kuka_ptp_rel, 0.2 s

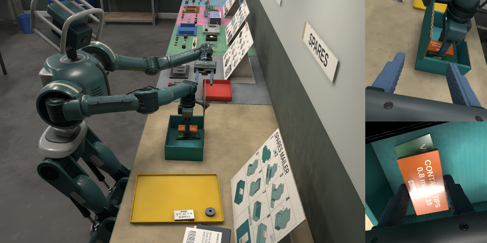R joints 94 -6 -108 62 -78 76 -115, 491 78 58, -1 -1 -100, 2 -100 1, 49. L joints 61 38 -25 55 -72 103 -74, 560 267 203, -1 -88 -47, -100 0 3, 60. Torso joints 350. Base. Camera 576 -1247 944, -7 84 -54, 100 8 0

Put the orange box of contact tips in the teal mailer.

R: PTP_REL {A1 -2.24, A2 -0.75, A3 -1.03, A4 -1.45, A5 -1.12, A6 -1.63, A7 -0.55}
R: GRIP(62.5)
L: PTP_REL {A1 0.05, A2 -0.05, A3 -0.03, A4 -0.16, A5 -0.04, A6 0.02, A7 -0.08}
